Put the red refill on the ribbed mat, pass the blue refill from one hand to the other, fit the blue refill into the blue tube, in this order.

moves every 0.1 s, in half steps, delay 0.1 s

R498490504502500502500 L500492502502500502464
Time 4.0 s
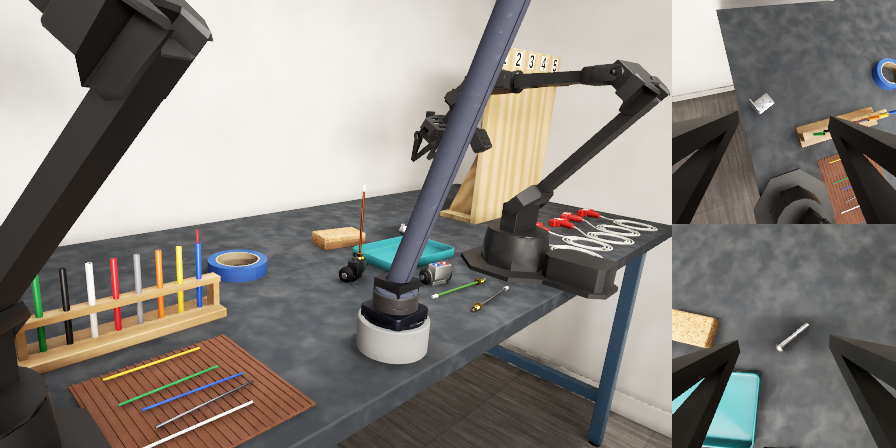C516 R552539542463586535572502570066 L384506368484580557592490539066

L509496507502504502500
L527500517504510502500
L555510535506522505500
L587522556507534507500
L610536572507544507500
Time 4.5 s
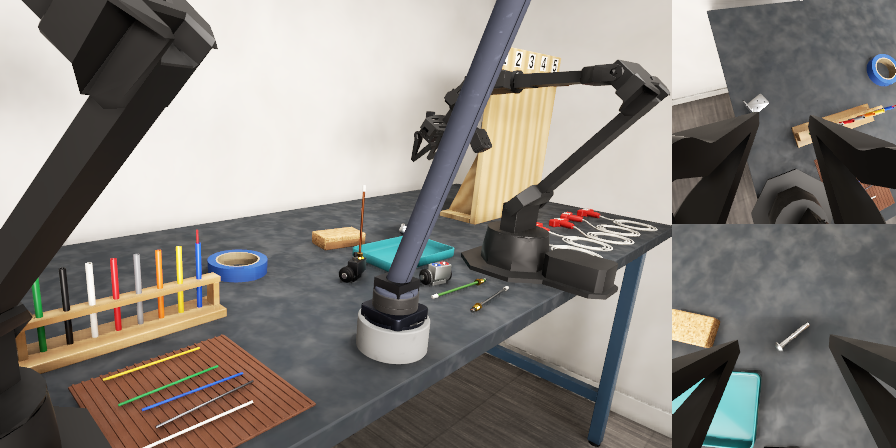C516 R552539542463586535572502570066 L388507371487580559594491533032

L623546580509548507500
L629556578509552507500
L627564576511552507500
L625572576511550507500
L621576578512550505500
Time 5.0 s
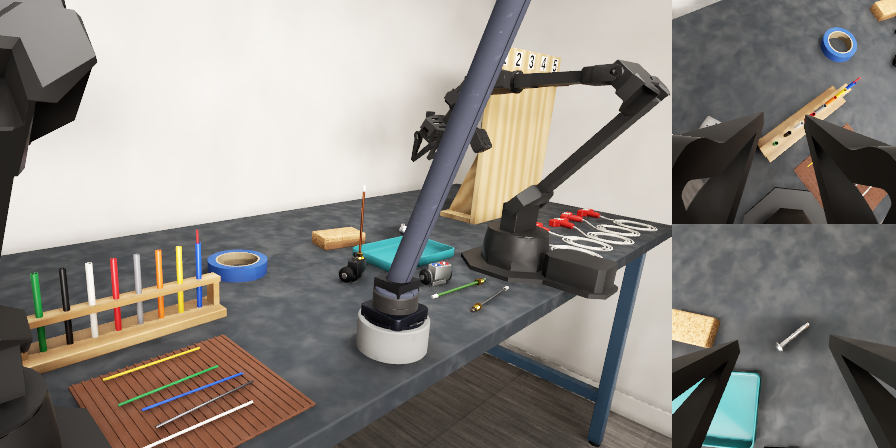C516 R552539542463586535572502570066 L412518386505576565600493500030

L621580580512550505500
L621582580512550505500
L616582575512544505500
L606578568512540503500
L587572562510530503500
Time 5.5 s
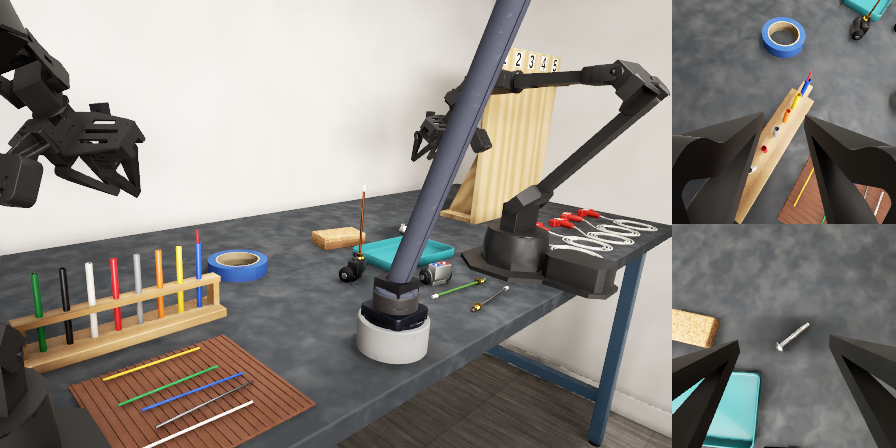C516 R552539542463586535572502570066 L436535402524573564594498466030

L565564556506520501500
L546550546
L529536537
L516522524
hold
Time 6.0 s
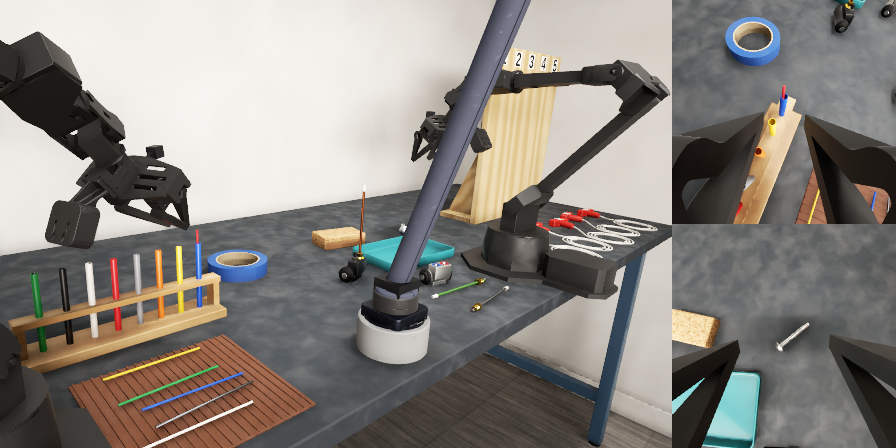C516 R552539542463586535572502570066 L447547411531571563590500456030

hold
hold
L504496504504500500492
L505498509
L509500515506502501500
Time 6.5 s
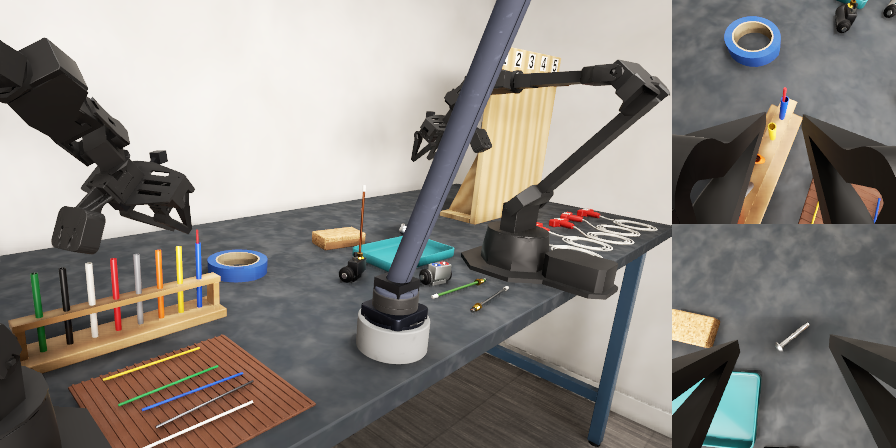C516 R552539542463586535572502570066 L447548412531571563590500456023

L515498530510502501500
L522494542514500499500
L524494546514500499500
L522496544514500499500
L517496536
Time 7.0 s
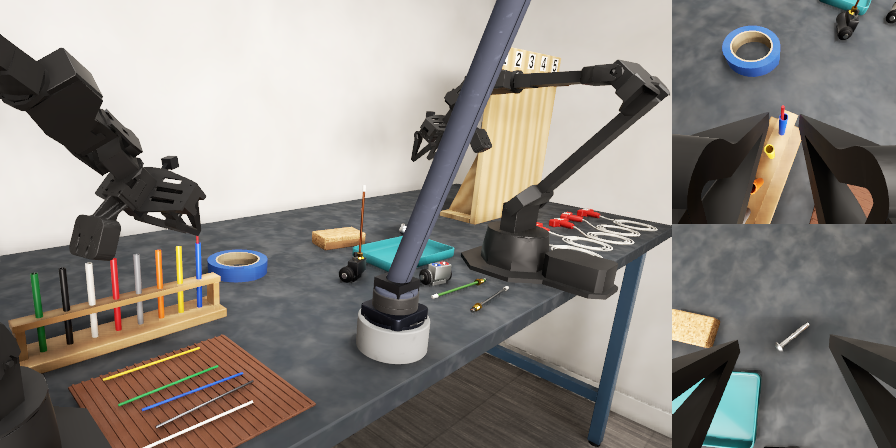C516 R552539542463586535572502570066 L449550417530568566590503456022

L512496527
hold
L507488515
hold
L505484511504500500478
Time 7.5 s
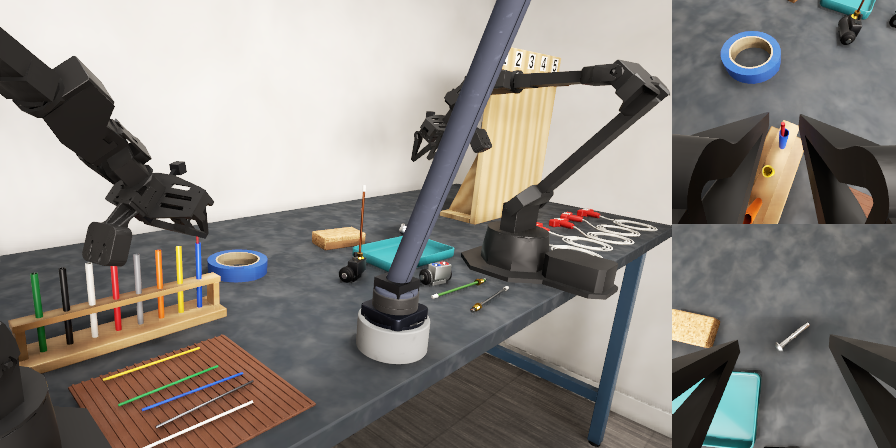C516 R552539542463586535572502570066 L451552420530567568590503457022

hold
L505482511
hold
hold
hold
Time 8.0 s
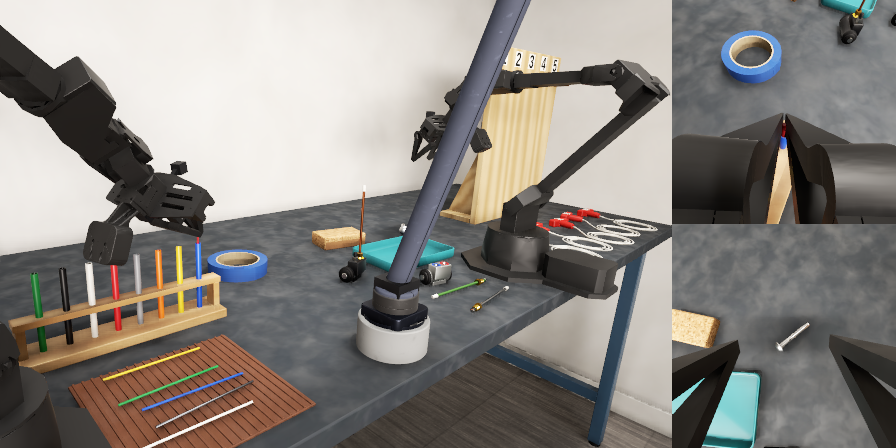C516 R552539542463586535572502570066 L451552420529568568590504457002

L505468511506500497500
L507450511508502497500
L507426509
L507404507510502497500
L507390507
L507386507
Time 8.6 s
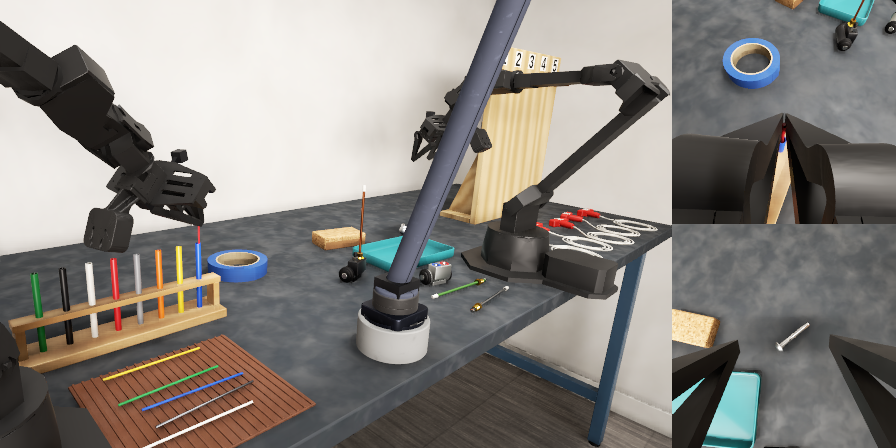C516 R552539542463586535572502570066 L451546421531567568590503456002

L508382505508502499500
L506382505
L502386500508504501500
L498394496510508505500
L497412490512520517500
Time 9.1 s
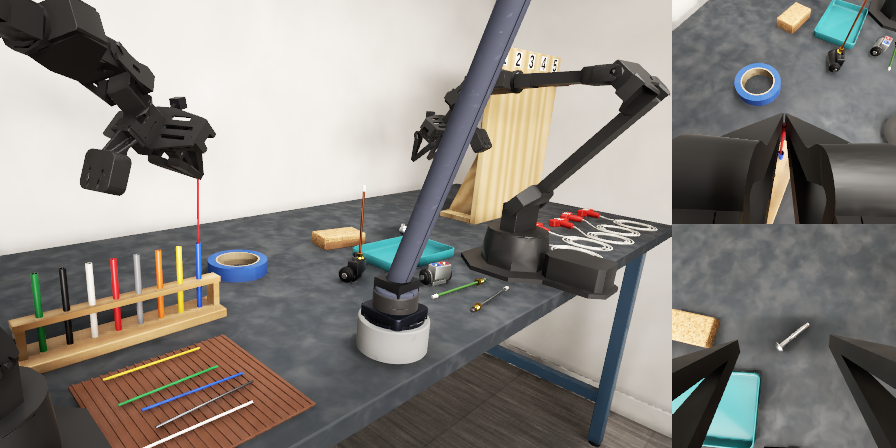C516 R552539542463586535572502570066 L452528421532566568590503456002

L496432484515534530500
L492462475516548542500
L493484467518558548500
L493494463519562550500
L496494461519566550500
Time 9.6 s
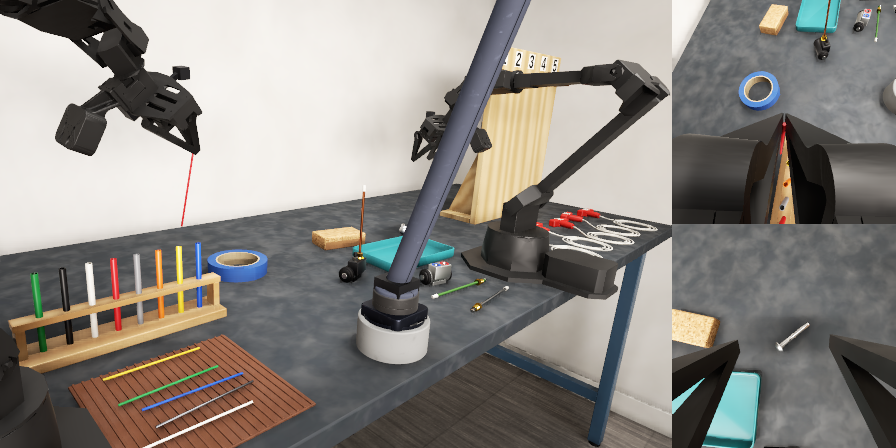C516 R552539542463586535572502570066 L452521417534570563572524435002

L496498461519566550500
L496502461520568548500
L496504461522568546500
L495508463522568546500
L497510464522570544500
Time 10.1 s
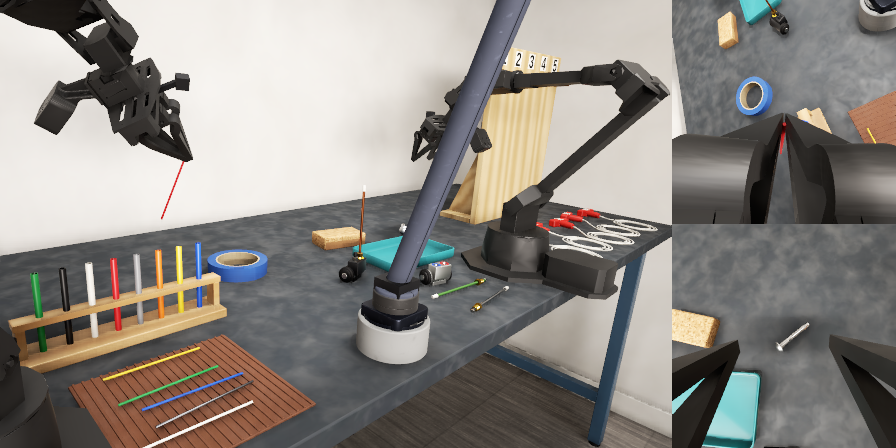C516 R552539542463586535572502570066 L451523409537576554514553416002

L497514464522570544500
L495518463522572544500
L496520461522572542500
L496522461522574542500
L498524460522576540500
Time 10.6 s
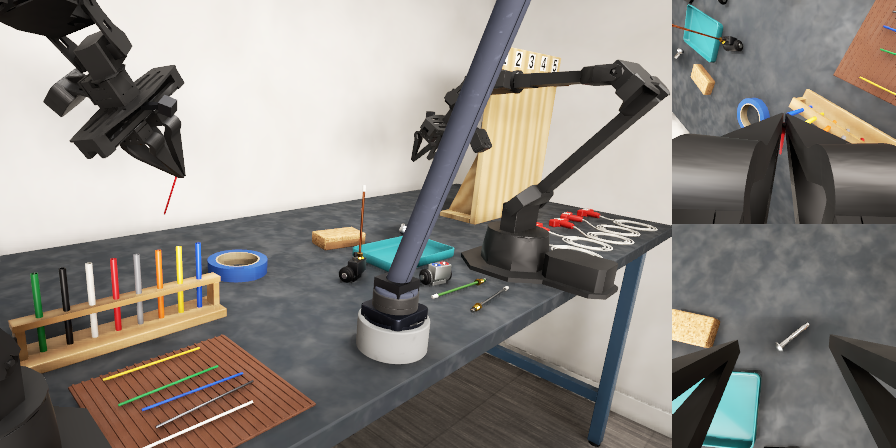C516 R552539542463586535572502570066 L451527402537580546460559430002

L498528462522576540500
L498530462523576538500
L499534464523576536500
L501536464521578536500
L499538464521578534500
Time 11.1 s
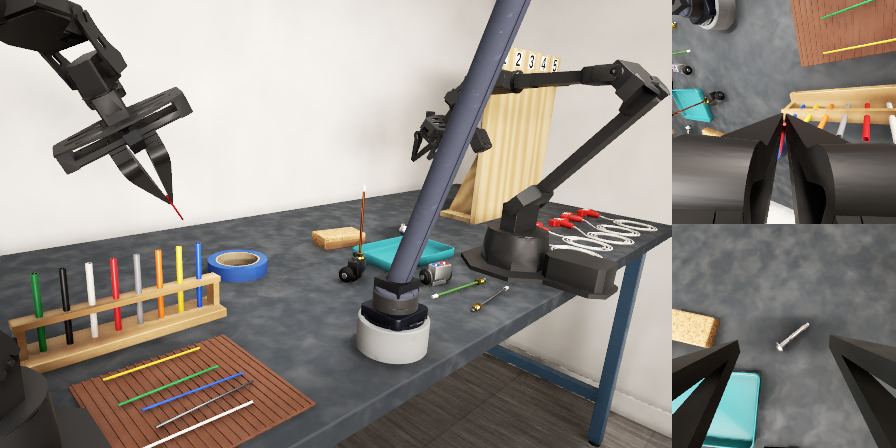C516 R552539542463586535572502570066 L451534395536585538417548472002

L497538464523580534500
L497542464523580532500
L497546466521580532500
L499550466521580530500
L499552466521580530500
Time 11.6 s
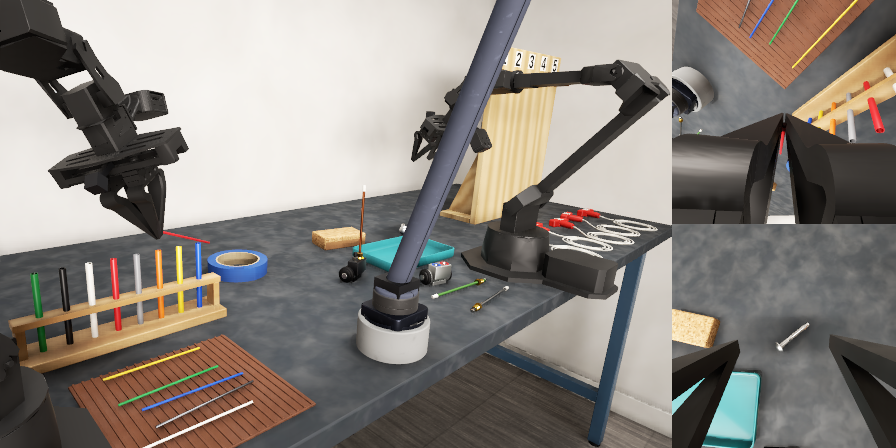C516 R552539542463586535572502570066 L450543387534589530408526529002

L499554466521582528500
L499556468520580526500
L499560470518574524500
L499560472514564521500
L500558480511548515500
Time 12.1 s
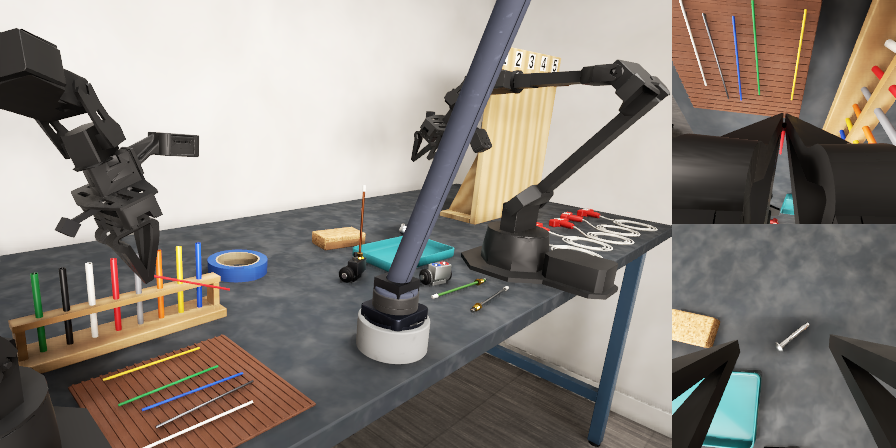C516 R552539542463586535572502570066 L450555380531592523436503576002

L501554488505530509500
L502542496504516504500
L504530498
L506516501
hold
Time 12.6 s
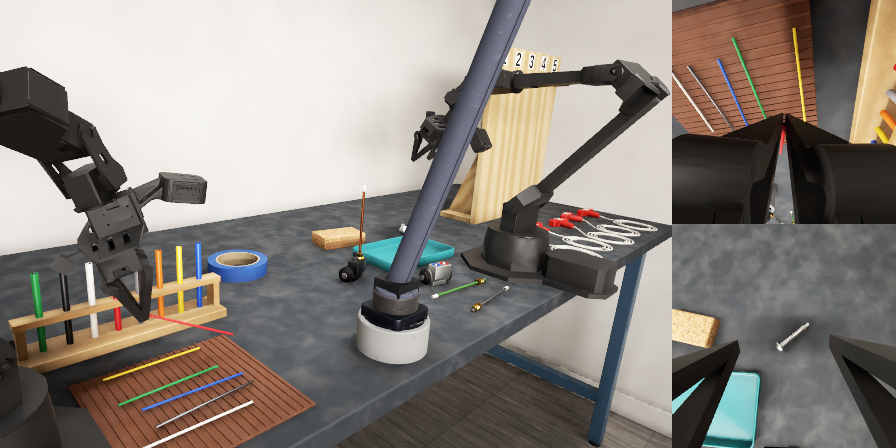C516 R552539542463586535572502570066 L449565378528594520454495588002

hold
hold
L506502503500500500500
L510508503498500500500
L514518503
L514528503496500500500
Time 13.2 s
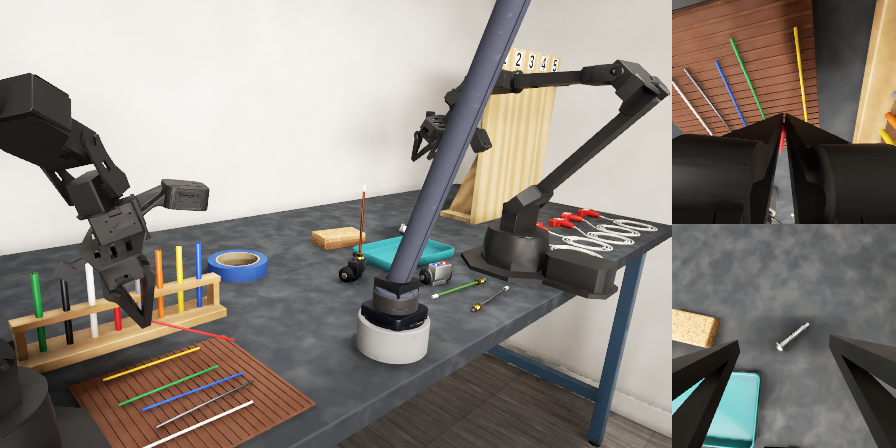C516 R552539542463586535572502570066 L450567378528594519454496589002

L512536501498502500500
L506540501498502502500
L500542500
L496542502
L498538504502500498500
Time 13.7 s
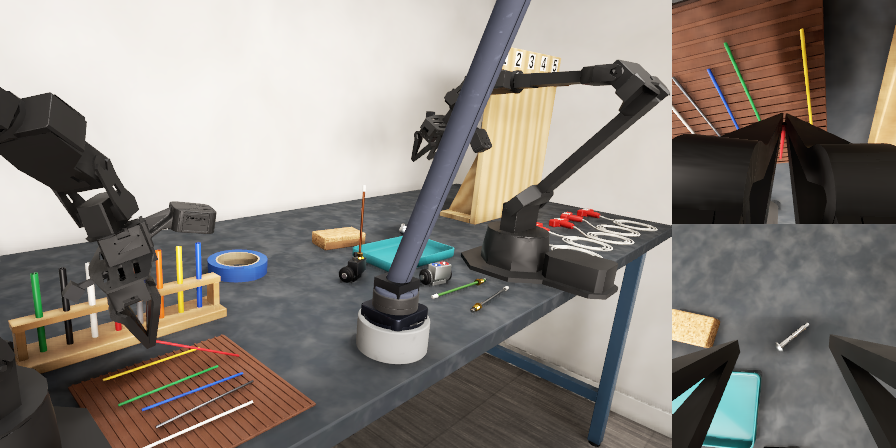C516 R552539542463586535572502570066 L450574377526595517455497589002

L501532506
L505524507
L507516507
L509508507
L511502507
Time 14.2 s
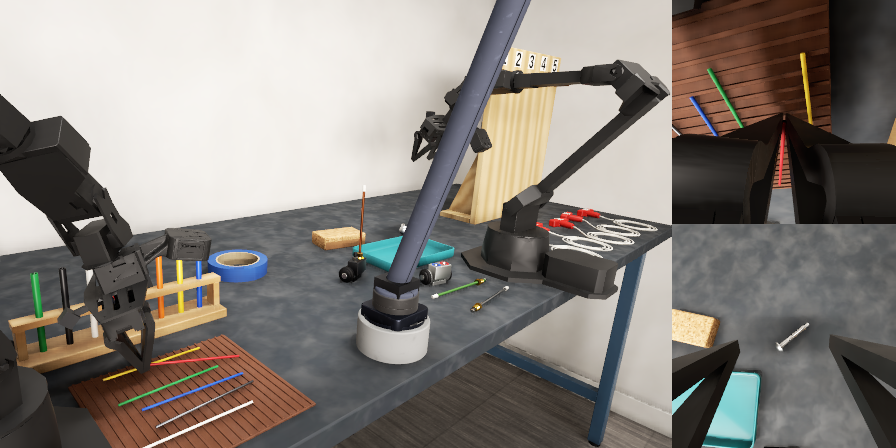C516 R552539542463586535572502570066 L449582377525595516455497589002

hold
L511496509504500496511
hold
hold
L507494511504500498500
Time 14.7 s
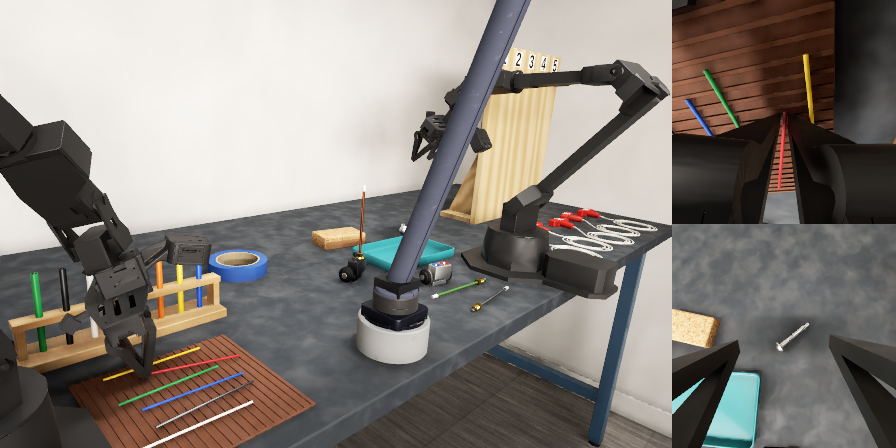C516 R552539542463586535572502570066 L449583376526595516454498589011

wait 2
L507482513
L511468515506500497500
L517450514507498493500
L526440506505494486503
L543444494507484472500
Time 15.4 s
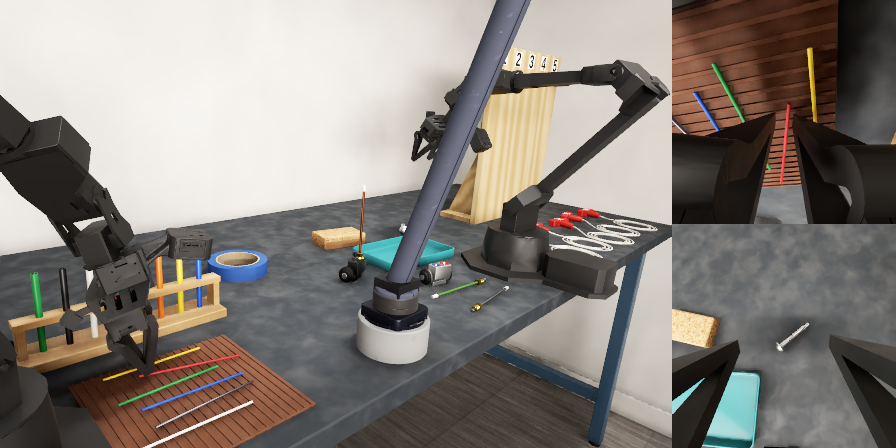C516 R552539542463586535572502570066 L450580377527595516454498589013

L562456484506474460500
L576472479506470452500
L578490477507470450500
L562504482504476460500
L539514488503482472500
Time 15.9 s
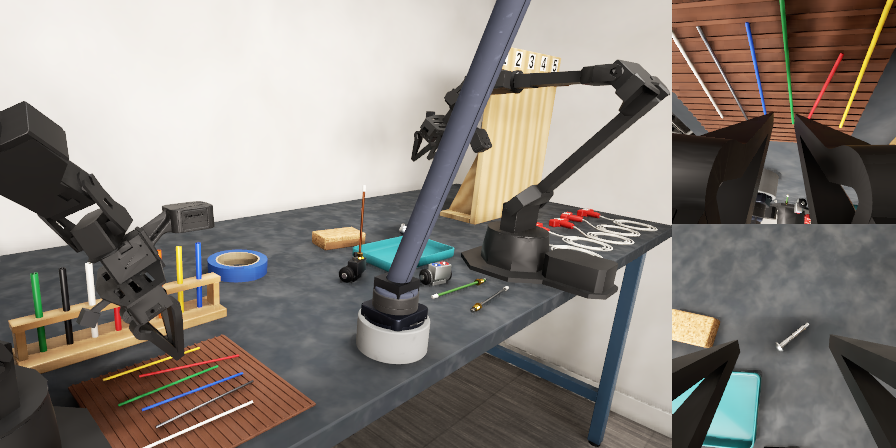C516 R552539542463586535572502570066 L461573374545586525442507581016

L519516492
L506514497499492494500
hold
L502504500
hold
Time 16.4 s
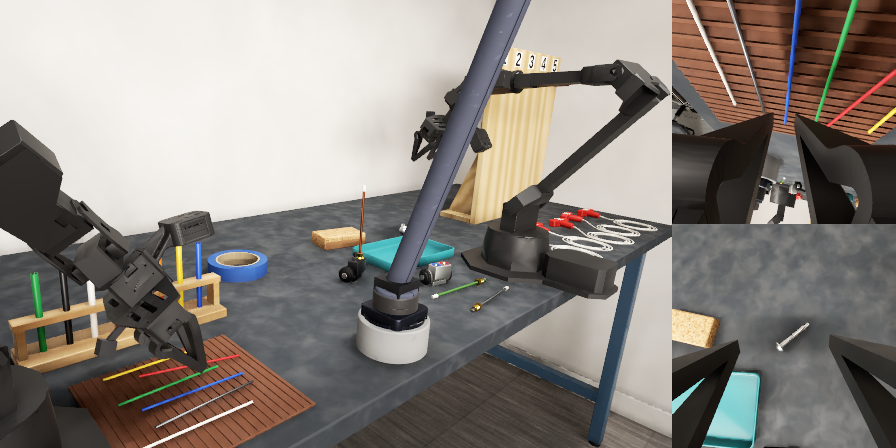C516 R552539542463586535572502570066 L465576372552580530436514575016

hold
L502506500500500500497
L500512500
L498522498500502502500
L498528496
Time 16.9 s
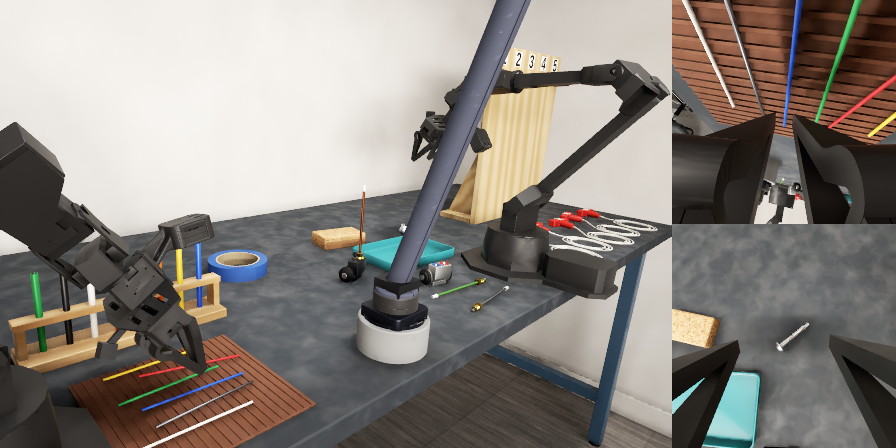C516 R552539542463586535572502570066 L465577372552580530436514576013

L498528498
L498522498498496502500
L498514500
L500508500
L502504500
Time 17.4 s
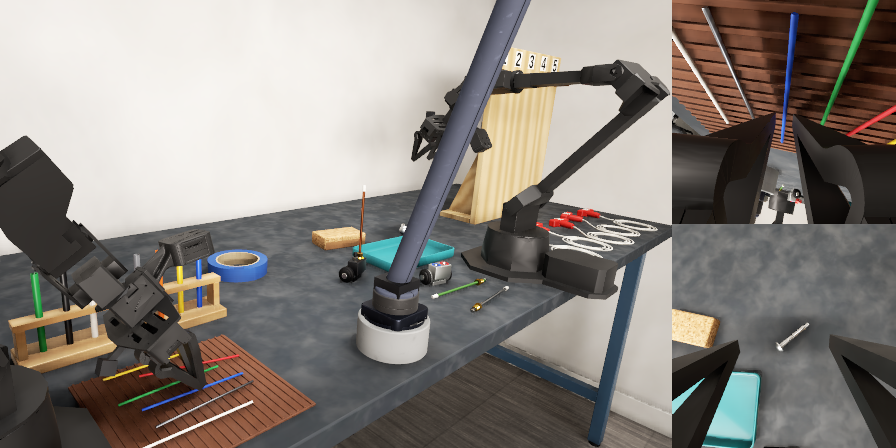C516 R552539542463586535572502570066 L465582372551581530435513575013

hold
hold
hold
L502502498500502500488
hold
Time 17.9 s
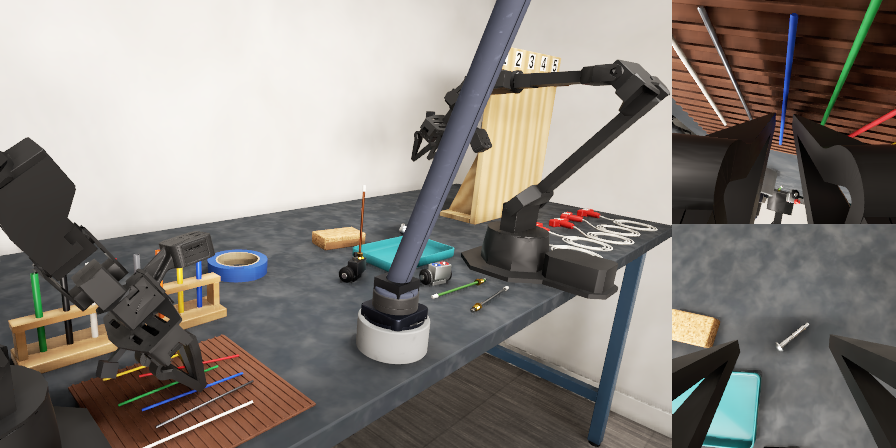C516 R552539542463586535572502570066 L465582372551581530435513575013

L500504498
hold
hold
hold
hold
R487490489506490501460 L505482507502500496500
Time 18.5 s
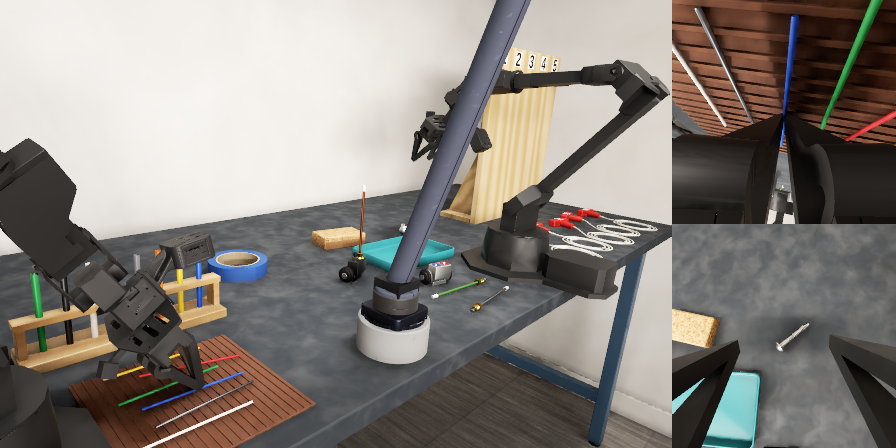C516 R552539542463586535572502570066 L465583372551581530436513575001

R475488470510476499500 L511460513505500494500
R445474439518454500500 L516428522507498491500
R420462412524436500500 L519404534509496491500
R402460390528422499500 L515386556513490493500
R393462378530416499500 L513376580515480493500
